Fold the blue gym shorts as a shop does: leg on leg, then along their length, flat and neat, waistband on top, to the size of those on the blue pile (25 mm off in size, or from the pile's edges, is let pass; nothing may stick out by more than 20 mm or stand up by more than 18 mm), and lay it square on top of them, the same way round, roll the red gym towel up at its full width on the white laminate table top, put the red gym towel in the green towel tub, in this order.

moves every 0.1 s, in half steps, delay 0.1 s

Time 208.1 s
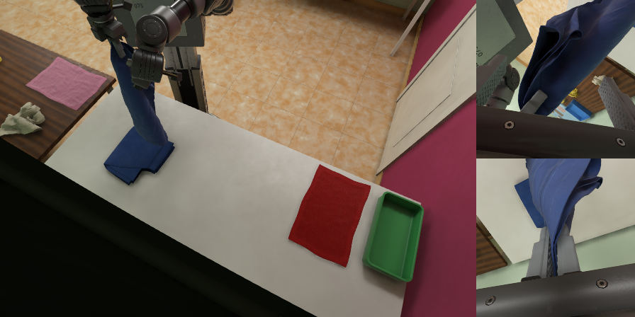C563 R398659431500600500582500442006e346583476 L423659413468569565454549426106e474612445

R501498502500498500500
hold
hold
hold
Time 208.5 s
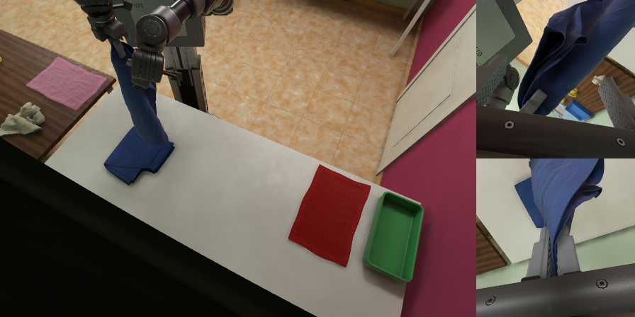C563 R398659431500600500582500443006e346583476 L422659414468569565454549426106e474612445

hold
hold
hold
hold
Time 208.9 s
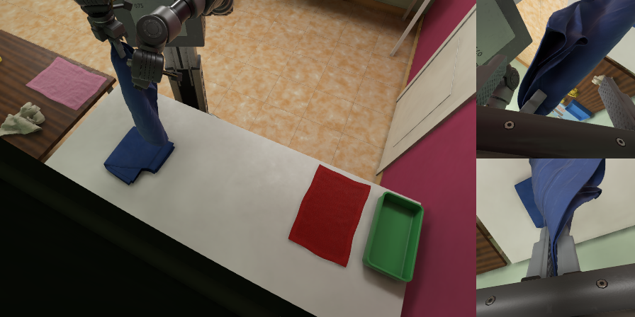C563 R398659431500600500582500443006e346583476 L423659413468569565454549426106e474612445

hold
hold
hold
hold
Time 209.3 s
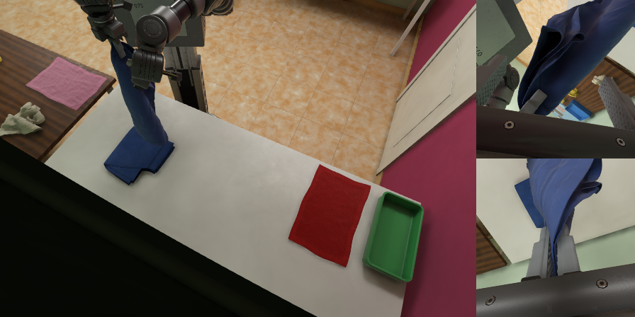C563 R398659431500600500582500443006e346583476 L422659413468569565454549426106e474612445

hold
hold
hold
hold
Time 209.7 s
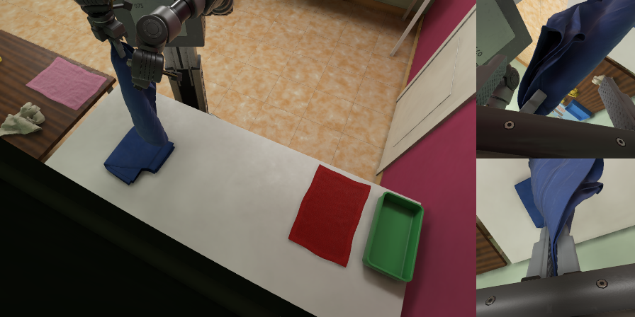C563 R398659431500600500582500443006e346583476 L422659413468569565454549426106e474612445

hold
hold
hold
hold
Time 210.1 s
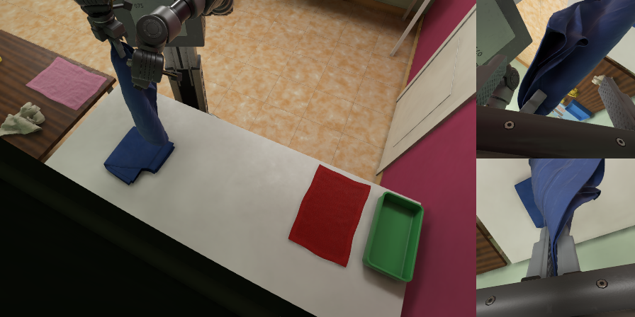C563 R398659431500600500582500443006e346583476 L422659413468569565454549426106e474612445

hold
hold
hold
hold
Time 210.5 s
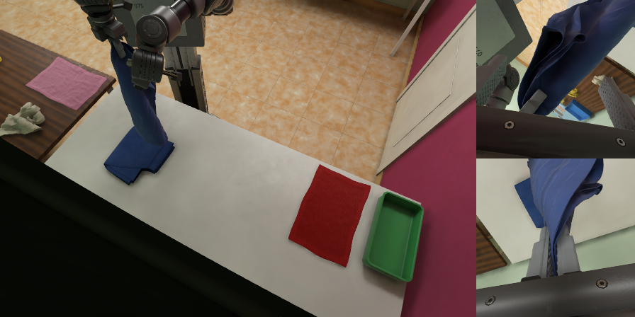C563 R398659431500600500582500443006e346583476 L422659413468569565454549426106e474612445

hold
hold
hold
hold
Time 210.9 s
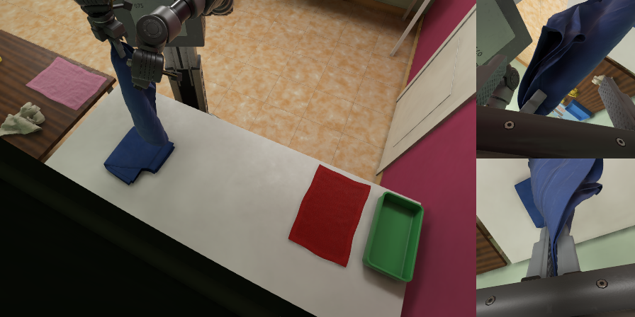C563 R398659431500600500582500443006e346583476 L422659413468569565454549426106e474612445

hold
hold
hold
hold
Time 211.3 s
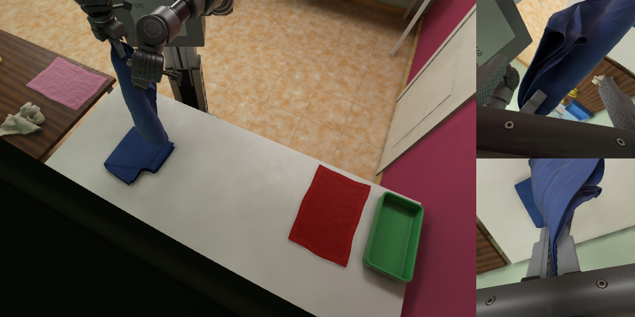C563 R398659431500600500582500443006e346583476 L422659413468569565454549426106e474612445

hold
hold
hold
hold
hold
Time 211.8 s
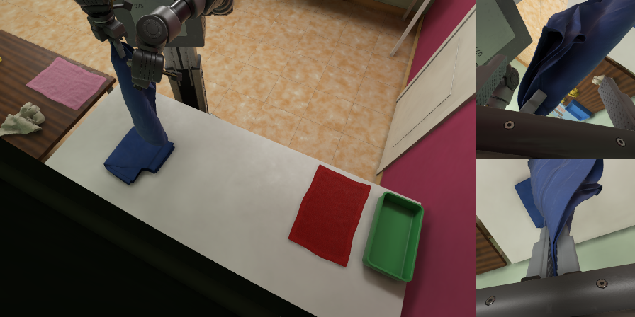C563 R398659431500600500582500443006e346583476 L422659413468569565454549426106e474612445

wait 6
L501502504504496499496
L502506510507490497491
L502510512509486496500
L503512514511484496491
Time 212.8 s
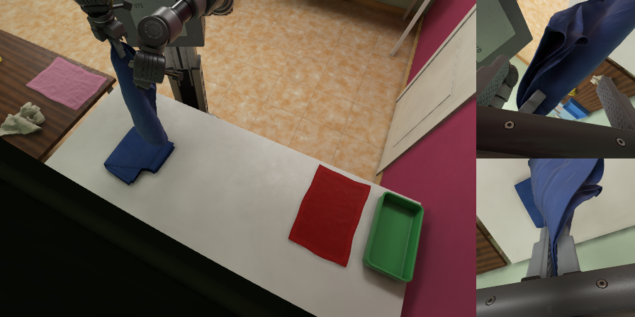C563 R398659431500600500582500443006e346583476 L423660415465567566459553425097e476612444

L504514516511482496500
L504514516513480495493
L503514518512480493500
L503516518512478493494
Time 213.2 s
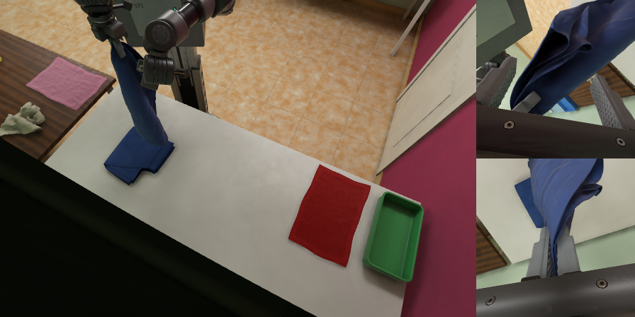C563 R398659431500600500582500443006e346583476 L423663418459562566472560426085e483614443

L503516518515476494500
L503516518515476494493e560538483
L505516518515478494500e562544482
L505516519515478494494
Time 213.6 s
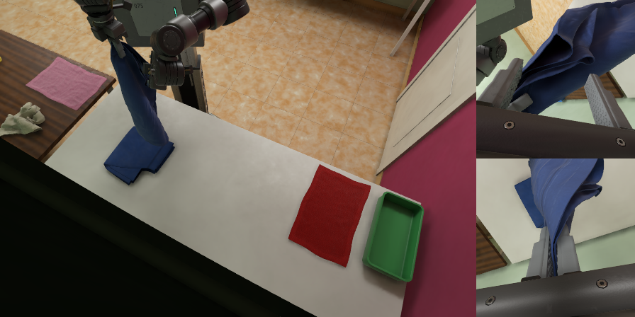C563 R398659431500600500582500443006e346583476 L424666422451558565487569429072e495621440

L505516519515478494500
L503516518515478494494
L503516518515478494500
L502514516513480495496e555562494
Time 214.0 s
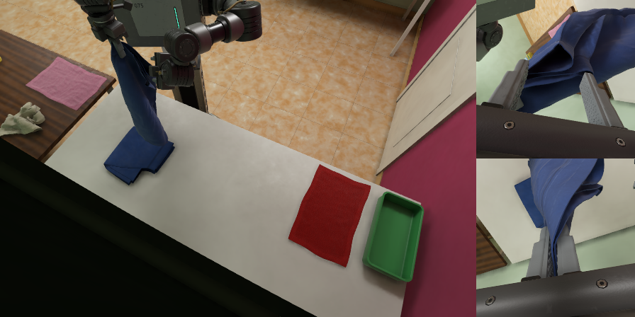C563 R398659431500600500582500443006e346583476 L424670425443553562501576435060e507635436

L504512516511482496500
L503510514511482496496
L503512514509484496500
L502510510507488497500
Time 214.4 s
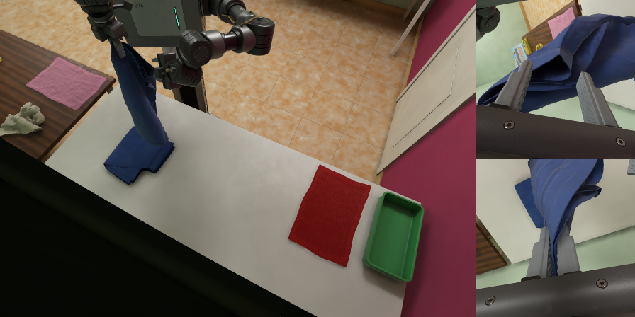C563 R398659431500600500582500443006e346583476 L425672428437551558511581442052e516646436

L500504506506494498500
L499500503
hold
hold
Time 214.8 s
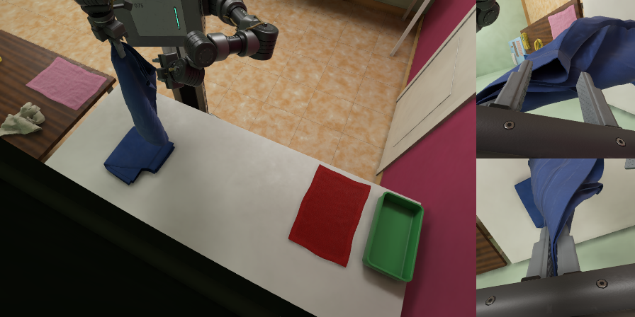C563 R398659431500600500582500443006e346583476 L425673429436550558514582444052e517648436

hold
hold
hold
hold
hold
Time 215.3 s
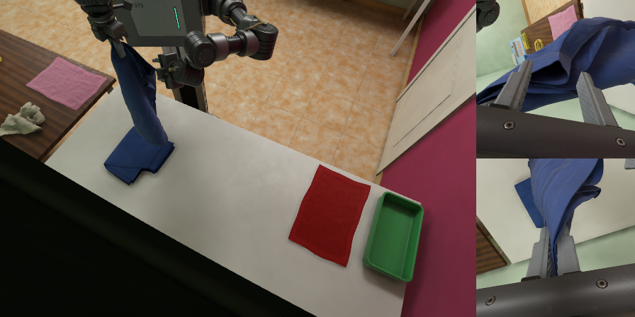C563 R398659431500600500582500443006e346583476 L425673429436550558514582444052e517648436

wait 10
L494504507
L489510515
L483516522
L479518523
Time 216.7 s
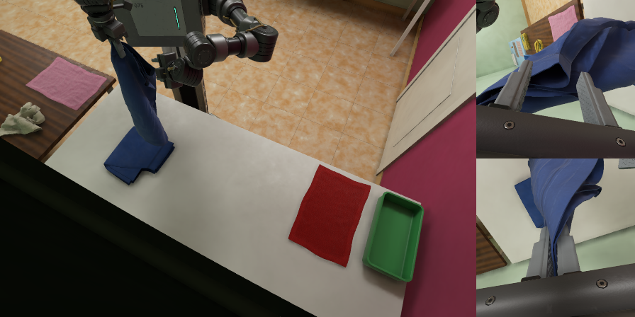C563 R398659431500600500582500443006e346583476 L423675431436550558514582444052e517651435

L478518526498498501500
L478516526
L481514522
L486512518
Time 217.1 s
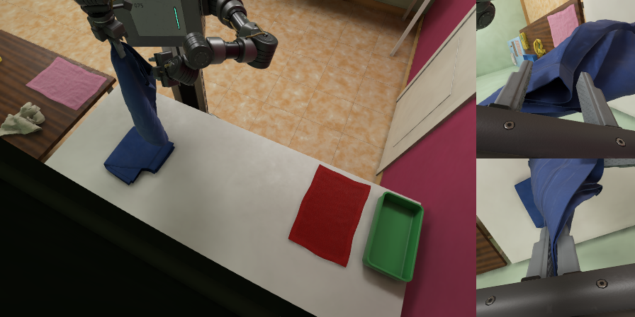C563 R398659431500600500582500443006e346583476 L419678436435550557514582444052e517657434

L491508510
hold
hold
L501500502500500500492
hold
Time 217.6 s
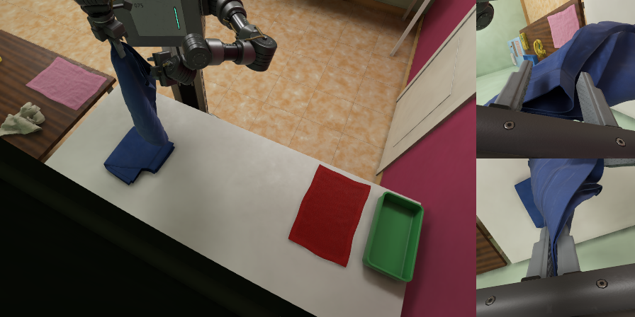C563 R398659431500600500582500443006e346583476 L418679437435550557514582444052e517658434

hold
hold
L500500500499500498491
hold
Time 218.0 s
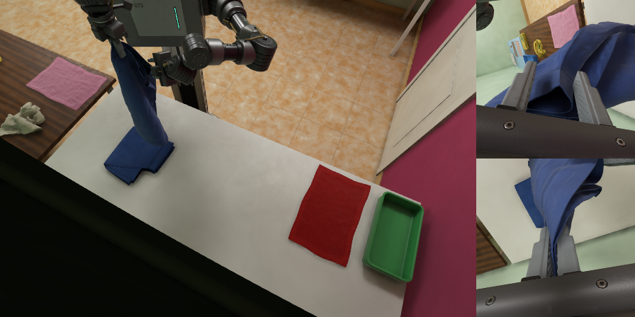C563 R398659431500600500582500443006e346583476 L418679437435550557514582444037e517658434

hold
hold
L500498500500500500490
hold
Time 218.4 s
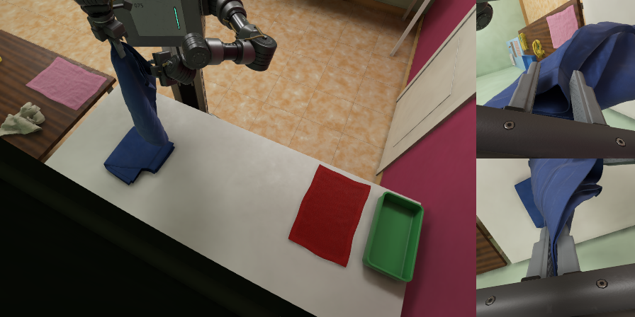C563 R398659431500600500582500443006e346583476 L418679437436551557514581444035e517658434

hold
L499500503
L499500503500500500490
L501500502500500500490
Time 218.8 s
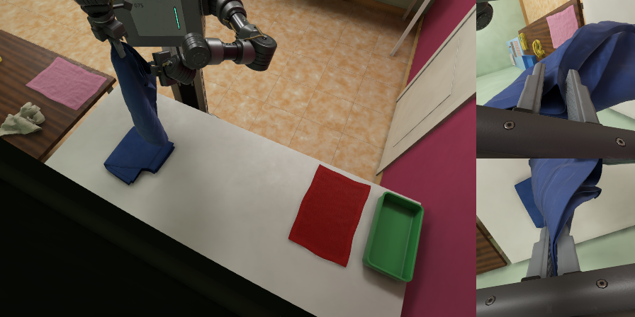C563 R398659431500600500582500443006e346583476 L418679437436551557514581444018e516658434

L500500500500500500503
hold
L500500500500500500491
hold
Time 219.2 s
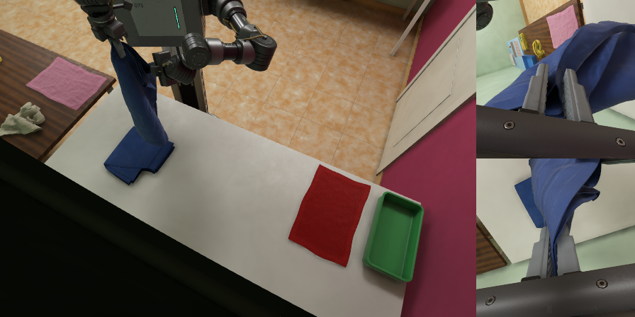C563 R398659431500600500582500443006e346583476 L418679437436551557514581444018e516658434

hold
hold
L501500502500500500495
hold
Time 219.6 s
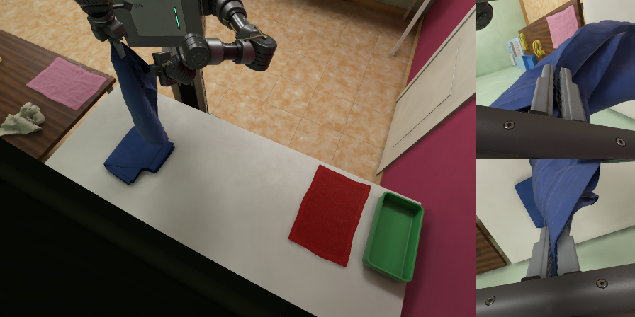C563 R398660431500600500582500443006e346583476 L418679437436551557514581444003e516658434

hold
hold
hold
hold
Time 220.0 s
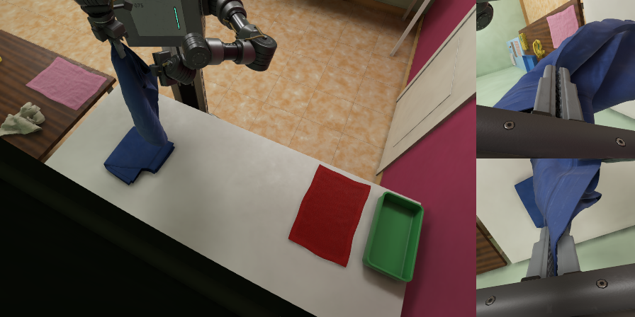C563 R398660431500600500582500443006e346583476 L418679437435551557514581444003e517658434

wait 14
L500500500498502501500
R504496499501504497500 L507498497495506498500
R507496495502508495500 L514496492490510495500
R509496495505512492500 L520492490486514492500
R509498495505514490500 L520492490486516491500
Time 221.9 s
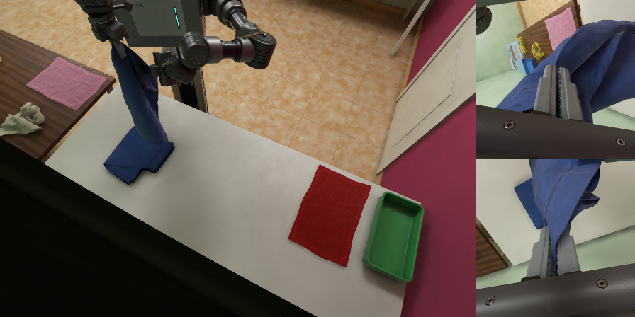C563 R399660430501600501580500440006e346584475 L419679437438553558513579440003e516654434

R510498492505514490500 L521492488484518491500
R510498492505514490500 L523492487482518492500
R512496493506514487500 L525490486481520490500e469410519
R514496492506516487500 L527490485480520488500e465400526
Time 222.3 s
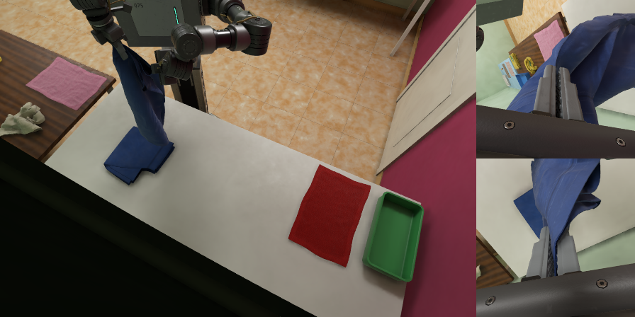C563 R401660429509599504573496432006e342587470 L424677433450564558509570429003e509636436

R513496490506518487500 L525488482479520489500e458402529
R513498490506518487500 L525488482479522489500e452412531
R515498490506518487500 L527486481479522489500e445414536
R515498490506518487500 L526486479479524489500e441418540
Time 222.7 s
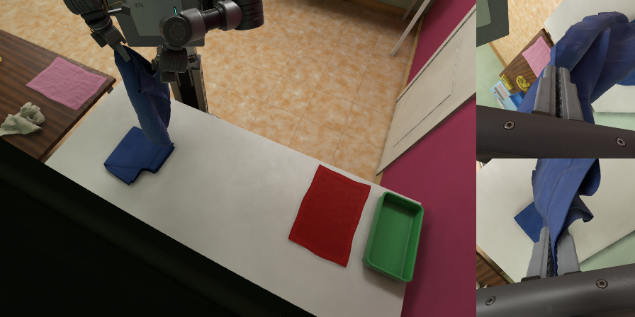C563 R404659426519598507563493423006e338590465 L430675430463575554502559419003e500618443

R515496490506518487500 L525486477477524490500
R516498492507520484500 L525484477476524488500
R515498490507520484500 L527484477476524488500
R515498490508520486500 L525484477476524488500
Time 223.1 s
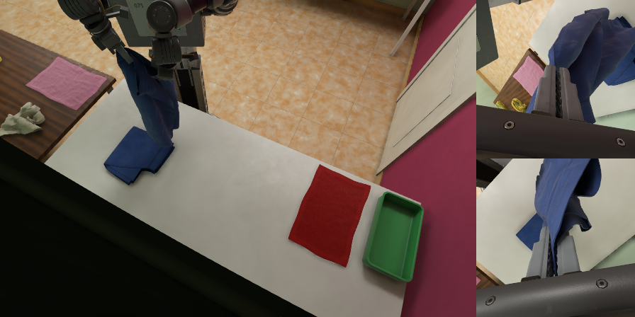C563 R408659424529595508551491415006e333595460 L435672425477586546492546411003e488604451

R515496488508520486500 L525484475476524488500
R517498489507520484500 L527484475476524488500
R518498491505518485500 L525482475478524487500
R518498491505518485500 L522482474478524487500
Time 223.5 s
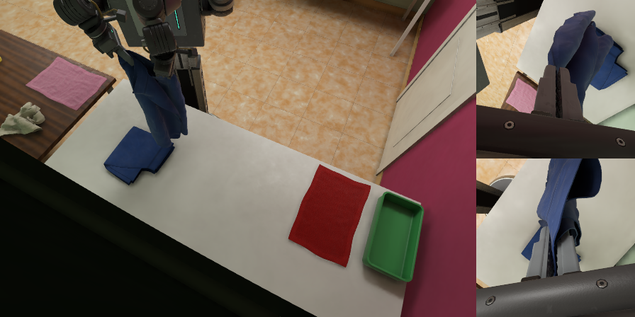C563 R410659422538592508540492409006e330599457 L440669420490593536481534408003e480597457

R515498490508520486500 L520482475477524490500
R513496490508520486500 L520484475477522490500
R515496490506518487500 L520484475479522489500
R515498490506518487500 L518484476479522489500e481488518
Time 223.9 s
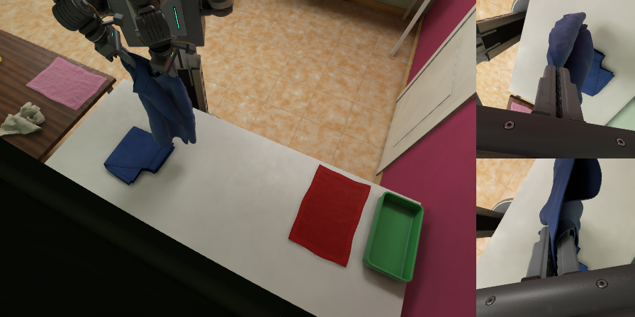C563 R414659420548587506525493403006e325605453 L444665414503598520466520408003e471591465

R513498490506518487500 L517484476479522489500e490492513
R512498491506516487500 L515484477479520491500e497494510
R512498493506514487500 L513484478481520490500e499494509
R512498493506516489500 L514484480481518490500e505494507
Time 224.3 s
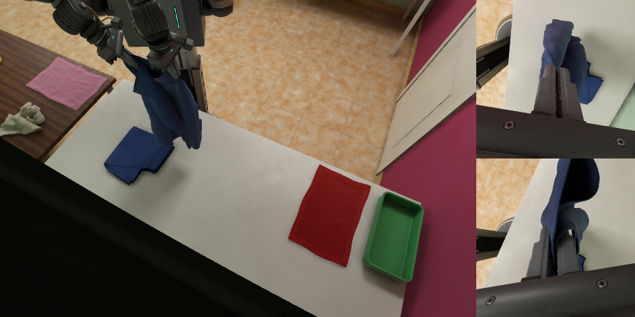C563 R417659418555583504514495401006e322608451 L447662410511599506455511411003e470590467

R512498493505516490500 L512486480482518492500e508494503
R510498494503514490500 L511486483484516493500e507494508
R510498494503512490500 L511486483486516492500e504492511
R509498495503510492500 L508488486486512492500
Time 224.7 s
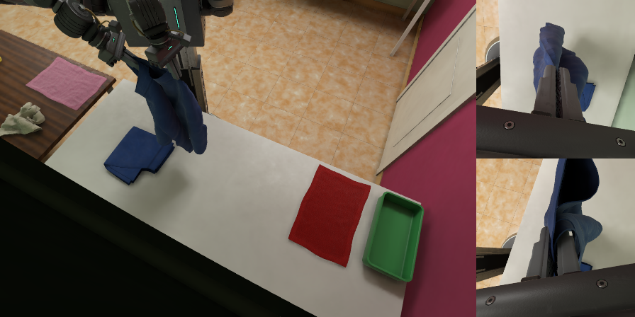C563 R420659416562578500502498400006e320612448 L450658405517598491444502417003e471589469

R503498497502506495500 L503494492492508495500
hold
hold
hold
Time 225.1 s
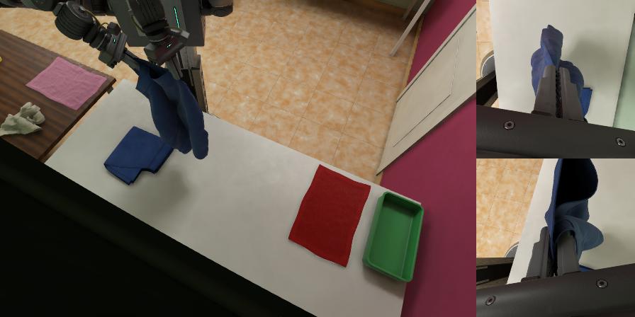C563 R421659415564577498498500400006e319613448 L450657404519597486440500420003e472588470

hold
hold
R499498503
hold
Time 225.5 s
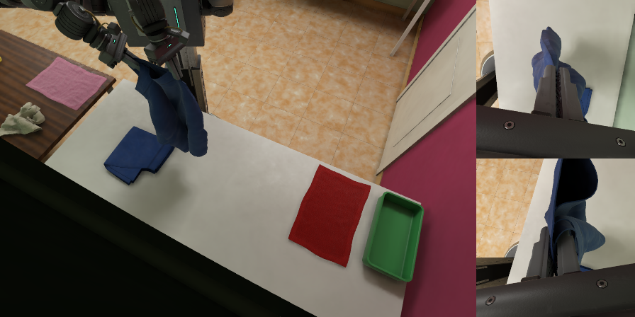C563 R421659415564577499498500400006e319613448 L450657404519597486440500420003e472588470

hold
hold
hold
hold
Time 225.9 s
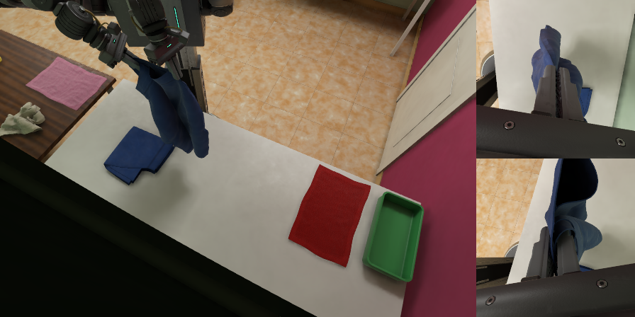C563 R421659415564577499498500400006e319613448 L450657404519597486440500420003e472588470

hold
hold
hold
hold
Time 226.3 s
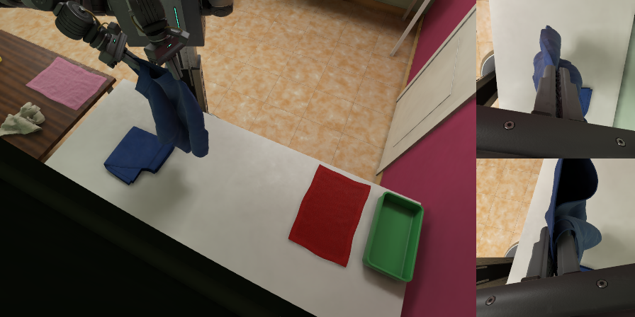C563 R421659415564577499498500400006e319613448 L450657404519597486440500420003e472588470

hold
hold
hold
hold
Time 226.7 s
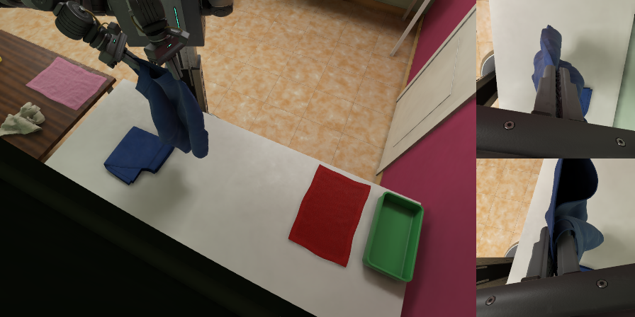C563 R421659415564577499498500400006e319613448 L450657404519597486440500420003e472588470

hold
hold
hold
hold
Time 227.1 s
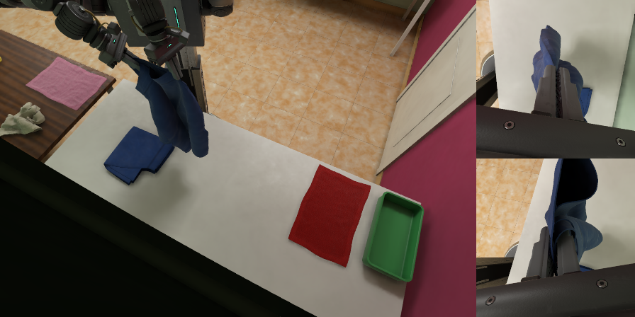C563 R421659415564577499498500400006e319613448 L450657404519597486440500420003e472588470

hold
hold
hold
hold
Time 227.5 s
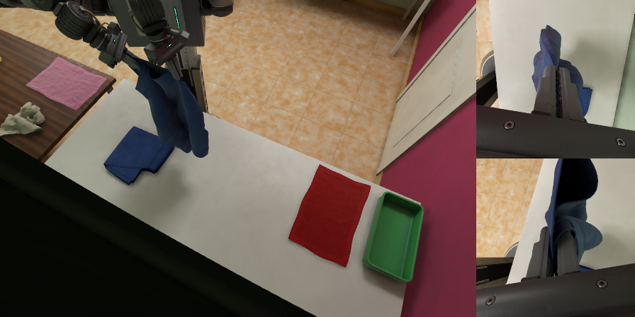C563 R421659415564577499498500400006e319613448 L450657404519597486440500420003e472588470

R500500500499500498500 L502498499
R502506499499502492500 L500496496497502499500
R501514497498506484500 L501492491495504498500
R502514493498508479500 L499488486495508498500
R503510486498506479500 L495482482494510496500
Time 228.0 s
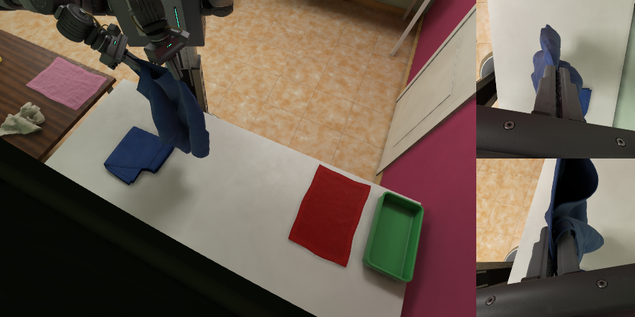C563 R421661415569572496496499400006e314619446 L451656402520597484438499421003e471588470

R504506483498506479500 L495480482492510497500e490502497
R508504482498508479500 L497482482492510497500e494504496
R510502481498508479500 L499482481492508497500e493504498
R512502480498506479500 L499482481492508497500
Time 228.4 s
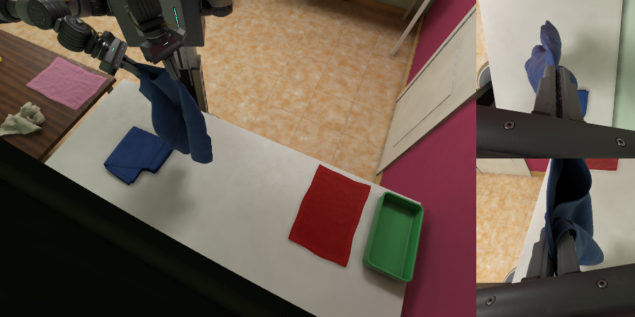C563 R422663411578562492490499400006e310627444 L450653398521595478433497426003e469588470

R512504480496506480500 L497480482492510497500
R509504479496508480500 L495480481492510497500
R509502479498508479500 L497480480492510495500
R511502479498506479500 L497480480492510495500
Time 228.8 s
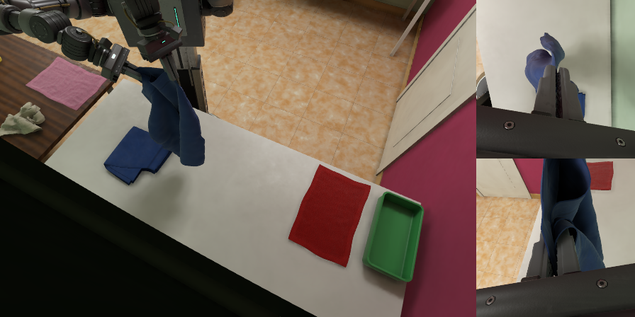C563 R425664407586550487486499401006e307635442 L449649394521594472428495430003e467588471

R515500479498506479500 L497480480492510497500
R515500479497508482516 L497482482492510497500
R509500486498506488500 L499484486490514495500e511496500
R502500495500502494532 L499486487485516495500e524494501
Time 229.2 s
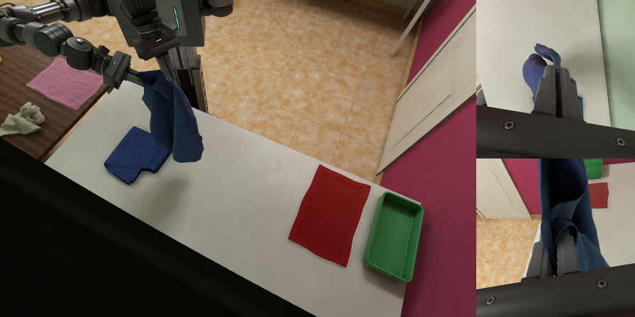C563 R427664402591539482481500402017e306641440 L448646390522591465423494436003e466588471

R501498502 L500488489484518493500e529492504
R499498503500500500512 L499488492484520493500e528492506
R483492507 L497486493484520493500e528492506
R463486510500500500506 L498488490484520493500e529496504
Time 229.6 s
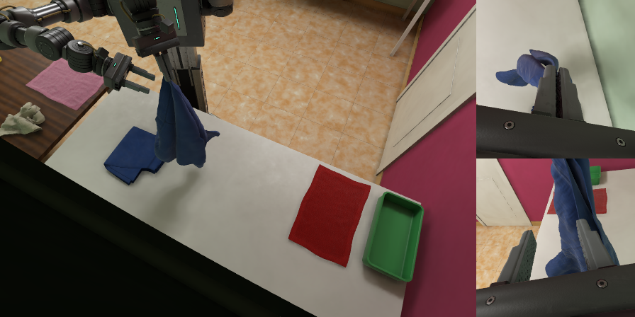C563 R427664402591537482481500402047e305642440 L448643388521586453415492447003e472587472

R450480511500500500500 L498486488484518493500e527496503
R449480511500500500506 L495486491486520492500e529496502
R450478511 L496486491486520492500e529496502
R455482511 L498488490484520493500e532498498
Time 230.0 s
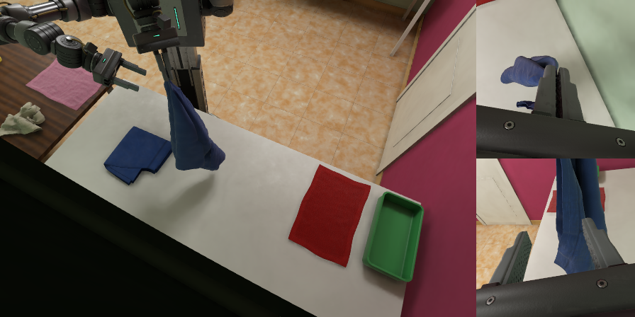C563 R417660404591537482481500402060e297641446 L447641385518579442409492460003e478586473

R471490507500504500500 L500488489484518493500e532500498
R485502506500508500500 L500488489484520493500e532502498
R491508504499510498500 L500488489484520493500e532502498
R491510504499512496503 L500488489484518493500e533504496
